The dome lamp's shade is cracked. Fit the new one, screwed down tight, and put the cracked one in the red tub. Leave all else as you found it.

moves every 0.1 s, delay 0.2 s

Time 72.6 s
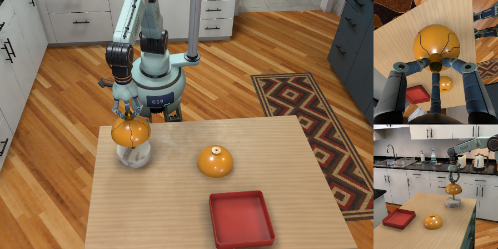C544 R444716490500600500585500552030t500476647i520512647m480511646e459633574

R500500500500555499500
R500500500500555499500
R500500500501555499500
R500500500501555499500
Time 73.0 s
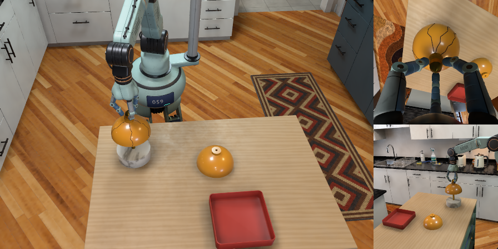C544 R444716490500600499596500472033t500476647i521513647m479512646e459633574

R500501500500556499500
R500501500500555499500
R500500500500555499500
R500500500500555499500
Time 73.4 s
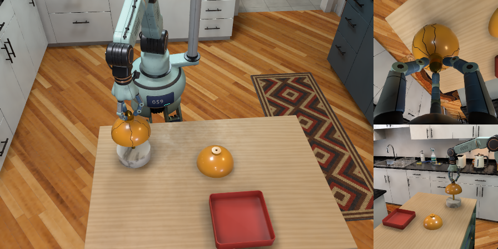C544 R445717490500600500544500410033t500476647i522513647m479512646e459633573

R500500500500555499500
R500500500500556499500
R500500500500555499500
R500500500500556499500
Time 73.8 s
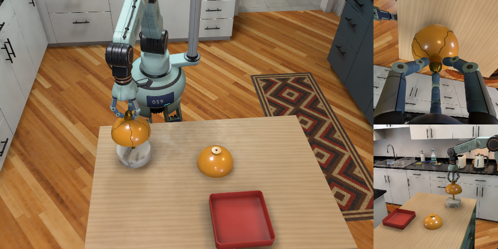C544 R445717490500600500463500407033t500476647i522513647m479512646e459633573

R500500500500556499500
R500500500500555499500
R500500500500555499500
R500500500500555500500
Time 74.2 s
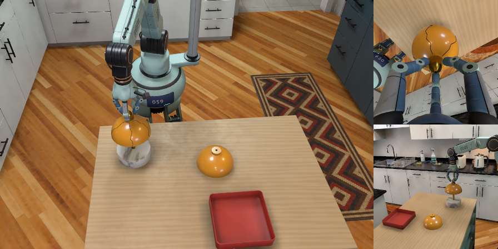C544 R445717490501600500406501466033t500476647i522513647m479512646e459633573

R500500500500555500500
R500500500500555499500
R500500500500556499500
R500500500500555499500
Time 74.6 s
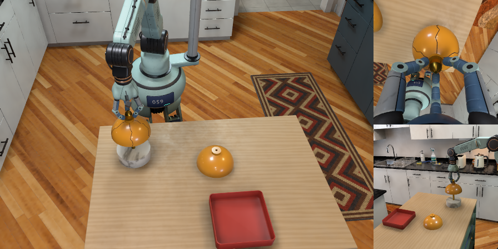C544 R445717490500600500412500547033t500476647i522513647m479512646e459633573

R500500500500555499500
R500500500500553500500
R500500500500540500500
R500499500500525500500
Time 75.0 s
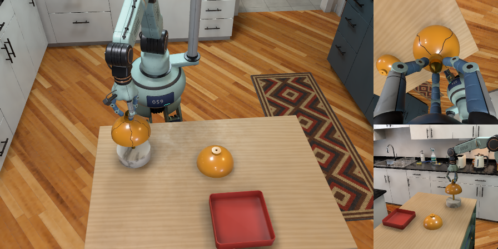C544 R444717490500600500474500597033t500476647i522513647m479512646e459633573

R500499500500512500500
hold
hold
R500500501500497500500t500506500i495497500m504498501
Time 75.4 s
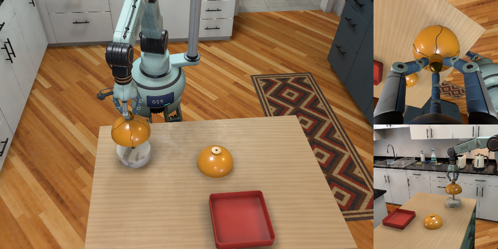C544 R444716490500600500497500600033t500476647i522513647m479512646e459633573

R500500501500493500500
R500500500500482500500t500506500i495497500m504498500
R500500500500470500500t500500499i495497499m505497499
R500500500500458500500t500504498m504498498
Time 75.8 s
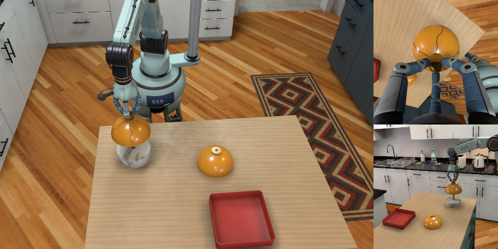C544 R445716490500600500484500599025t500480647i518511647m482511647e459633574

R500500500500450501500t500508497i492494496m509495496
R500500500500446501500t500513495i487491493m513493493
R501500500500444501500t500513495i486490492m515492493
R500500500500444501500
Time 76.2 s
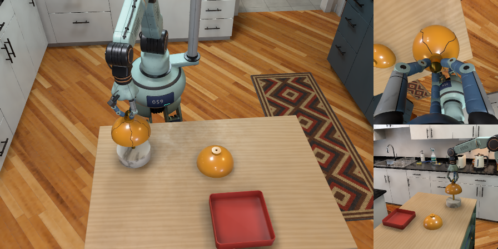C544 R445717490500600500423500564023t500481647i516510647m483509647e459633573

R500499500500444500500m514492493
R500499500500445500500
R500499500500445501500
R500499500500445501500
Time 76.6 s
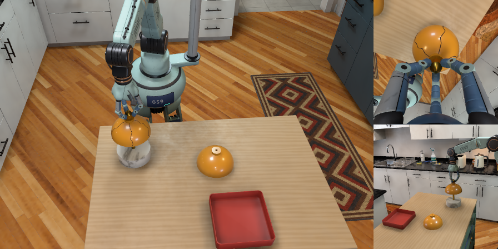C544 R445717490501600500401501486022t500481647i516510647m483510647e459633573

R500499500500445501500
R500499500500445501500
R500499500500444501500
R500499500500445500500
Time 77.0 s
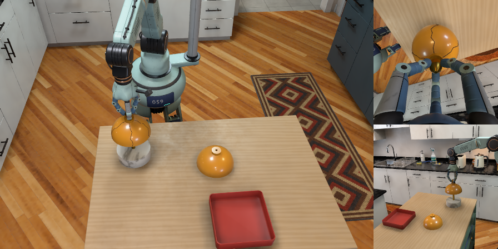C544 R445717490500600500444500417022t500481647i516510647m483509647e459633573

R500499500500445501500
R500499500500445501500
R500499500500444501500
R500499500500444501500i487489492m514493493
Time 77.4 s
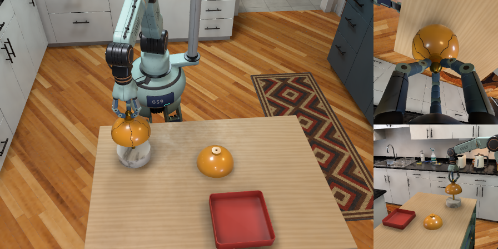C544 R445717490500600500523500403022t500481647i516510647m483509647e459633573

R500499500500444501500
R500499500500445501500
R500499500500445501500
R501499500500445501500
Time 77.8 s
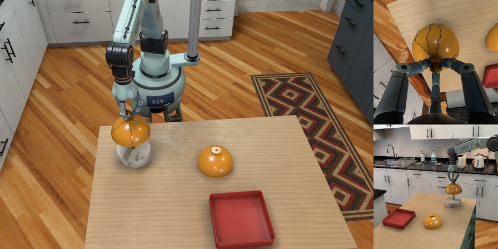C544 R444717490500600500588500453022t500481647i516510647m484510647e459633574

R500500500500445501500
R500500500500444501500
R500500500500444501500
R500499500500444501500
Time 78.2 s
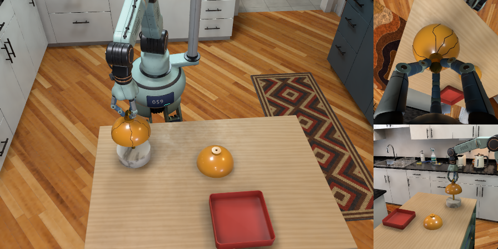C544 R445716490500600500594500534022t500481647i517509647m484510646e459633574

R500499501500448501500
R500498501500460501500
R500497500500474500500
R500498500500487500500
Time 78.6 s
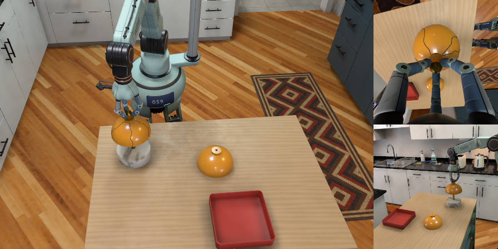C544 R445716491500600500547500588022t500481647i517509647m484510646e459633574

hold
hold
hold
R500492500500502500500
R502485502500503500500
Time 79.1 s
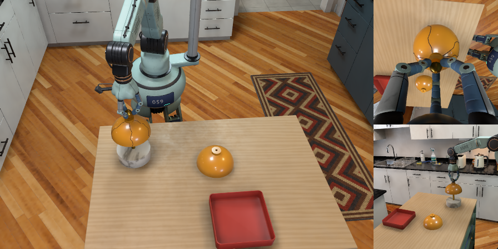C544 R445716491500600500536500593022t500481647i517509647m484510646e459633574

R510483508500505500500i486491492m512491493
R520486516500506500500
R530495524500507500500
R536503528500508499500
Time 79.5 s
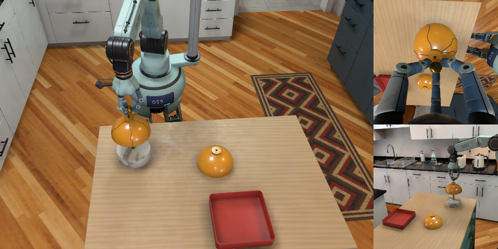C544 R447710493500600500542500591022t500481647i517509647m484510646e461631579

R538507530501509499500
R538510530501509499500
R536517529500509499500
R533525526500509499500
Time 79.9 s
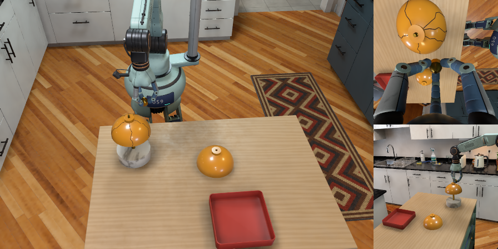C544 R463712505500600500553500585022t500481647i516510647m484509646e465626590

R527533521501508499500
R521539516501508499500
R515544512501509499500
R511547509500509500500
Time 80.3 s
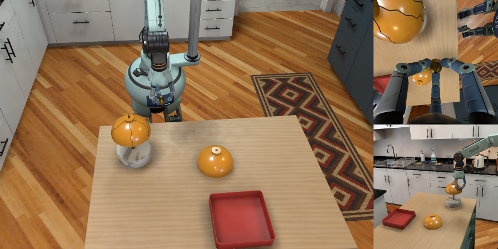C544 R476724516500600500563500578022t500481647i516510647m484509646e467625594

R509548507500508500500
R509548506500506499500
R508548506500504499500
R507547505
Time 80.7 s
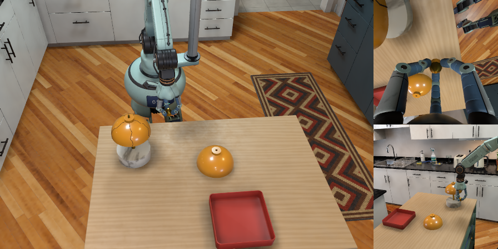C544 R481745519500600500572500569022t500481647i516510647m484509646e469629584

R505543504
R502537502
R501528501
R500520501
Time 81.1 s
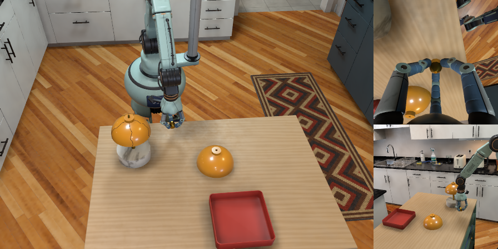C544 R484764522500600501574499567022t500481647i516510647m484509646e472634573

R500510500
R500503500
hold
hold
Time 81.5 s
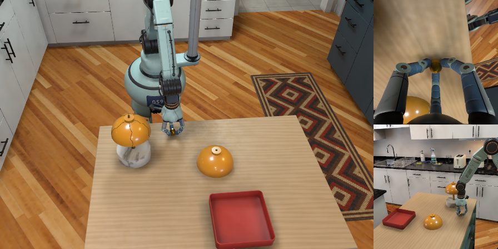C544 R484772522500600501574499567022t500481647i516510647m484509646e473637569

hold
R500502500
R500504500
R500505500
R500506500
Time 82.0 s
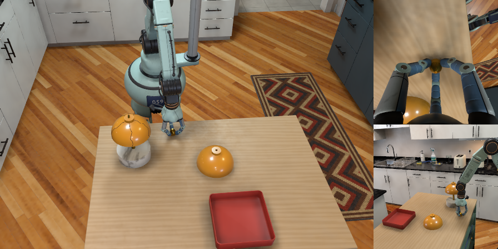C544 R484772522500600500574499567022t500481647i516510647m484509646e474637568

R500500500
hold
hold
hold
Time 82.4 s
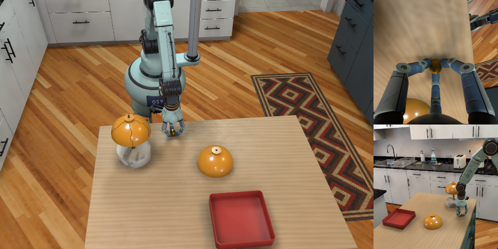C544 R484773522500600500574500567021t500481647i516509646m484509646e474638568

Ri488490493m512493494
hold
Rt500511495i489491494m511494495
Rt500505498i495496498m505497498
R500500500500501500500t500499500i500501500m499500500
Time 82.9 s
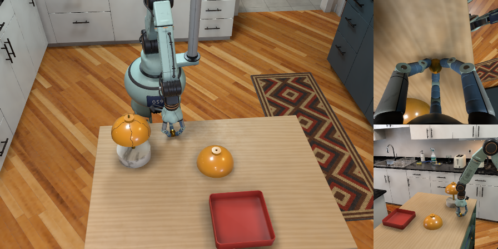C544 R484773522500600500574500567021t500481647i516509646m484509646e474638568

R500500500500502500500t500497500i502502500m498501500
R499499500500502500500t500496500i503502500m496502500
R499493500t500487500i511507500m488506500
R500485500500498500500t500483500i515509500m483510500
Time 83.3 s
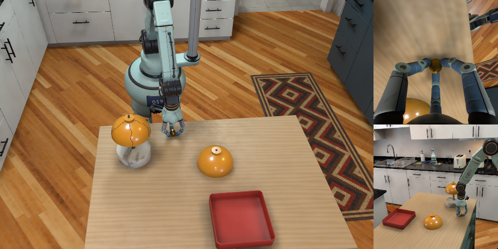C544 R484773522500600500575500566026t500478647i518510647m482510646e474637568

R499476500499499500500t500487499i512507500m488507500
R498467499498502500500
R497464499495506499500
R496466498491511498500
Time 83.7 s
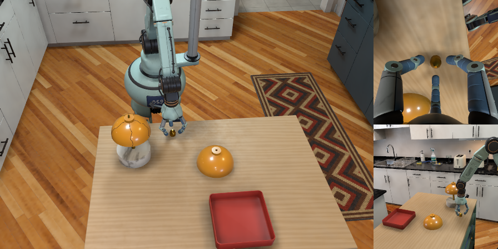C544 R483765522500600499575500566057t500463647i531518647m468518647e472633576

R496469498490514497500
R496469498490514496500
R495469498489513496500
R495469498489513495500
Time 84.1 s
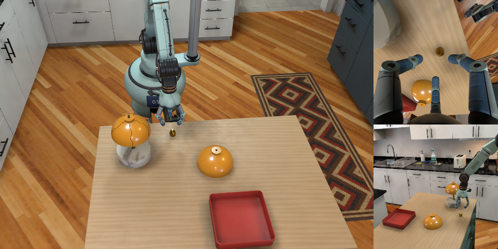C544 R482751520502599486585505552059t500462646i532519647m467519646e468626591

R496470498490514495500
R496470497490514495500
R495470497489513494500
R493470497490513494500
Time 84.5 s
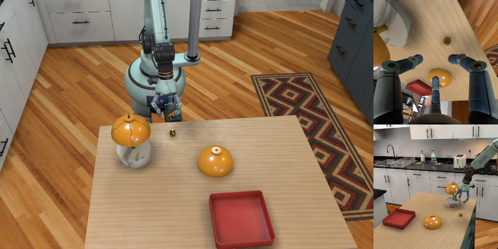C544 R480737519505595469594506532059t500462646i532519647m467519646e465623606

R492471496490513493500
R491473495490513493500
R489476493490513494500
R487478492490513494500
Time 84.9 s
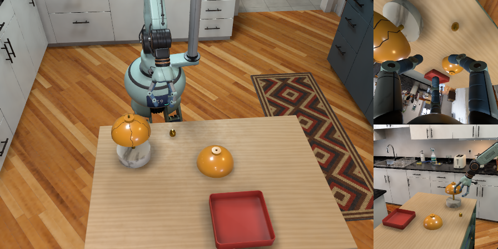C544 R477724517506588454599500513059t500462646i532519647m467519646e463622620

R485481490490514493500
R483483489491514493500
R481487488491513493500
R480490488490513494500
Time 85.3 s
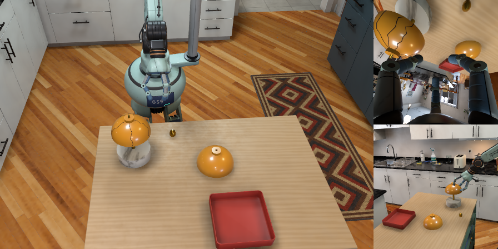C544 R471715512503580440599490492059t500462646i532519647m467519646e463622626

R479493487490513494500
R478495486490513493500
R476498486489513492500
R476500486489513493500
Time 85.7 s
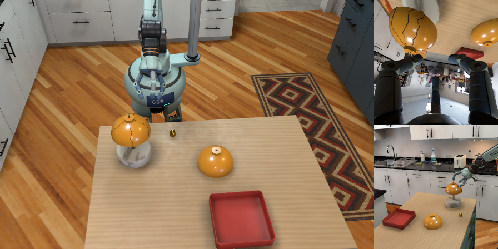C544 R462711506498571429594478475059t500462646i532519647m467519646e465622625

R475502486489512493500
R475502485489512493500
R477503487492509495500
R480502488496506498500
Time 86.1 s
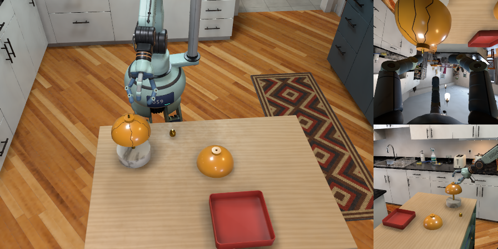C544 R452710500491559420585463463059t500462646i532519647m467519646e466622619

R487501492
hold
hold
hold
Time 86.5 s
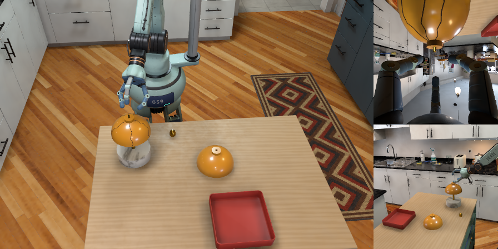C544 R445711495487555417581458459059t500462646i532519647m467519646e466622614

R499504496500501500500
R498509490
R497515486
R496518486
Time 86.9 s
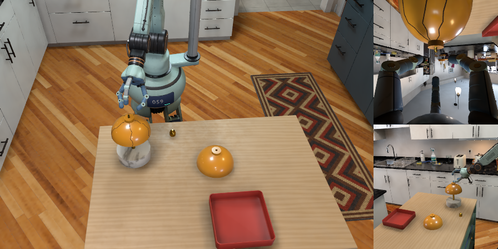C544 R445712494486555417581458458059t500462646i532519647m467519646e466622611

R497516491
R499512497
R500507500
hold
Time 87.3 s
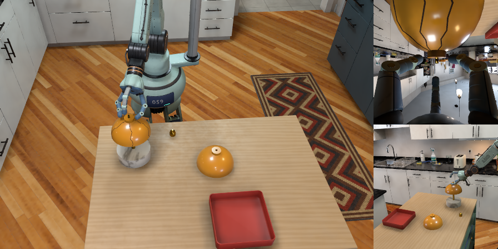C544 R444719490486555418581458458059t500462646i532519647m467519646e464624602

hold
hold
Rt500511500i490494500m510494500
hold
Rt500511500i490494500m510494500
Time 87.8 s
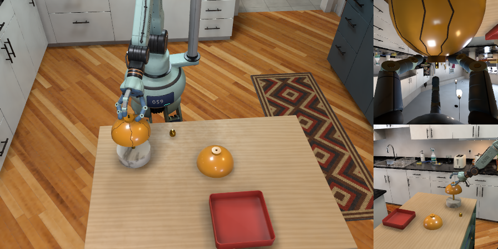C544 R444720490486555418581458458056t500464646i531518647m469518647e464624601

Rt500499500i498499499m501500499
R500500500t500501499i494496497m504498498
Rt500505497i489494495m507496496
Rt500508497i488493495m509495496
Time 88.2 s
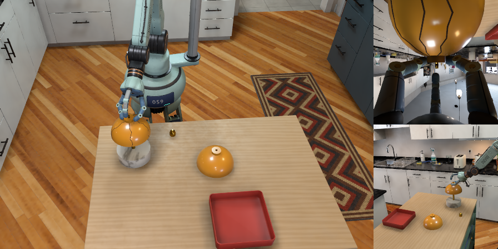C544 R444720490486555418581458458041t500471646i526515647m477513646e464624601

Rt500508497i487492494m509495496
Rt500509497i487491494m506496497
Ri488490494m504498498
Rt500512497i486488494m505497499
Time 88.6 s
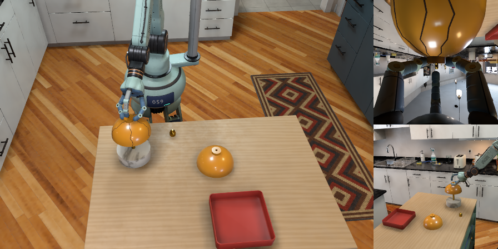C544 R444720490486555418581458458031t500473645i522516645m486508641e464624601

Rt500512496i486487494
hold
Rt500509497i489488495m499501501
R499499499t500505498i494490497m493504503
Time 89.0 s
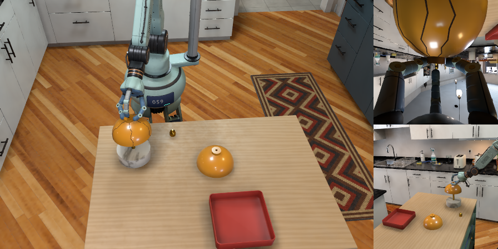C544 R444720490486555418581458458026t500474646i522516646m491505640e464624601

Rt500504499i496491498m492505504
R500499500i495490497m494503502
Rt500506498i492490496m499501500
R499499500t500509497i488489495m504498498
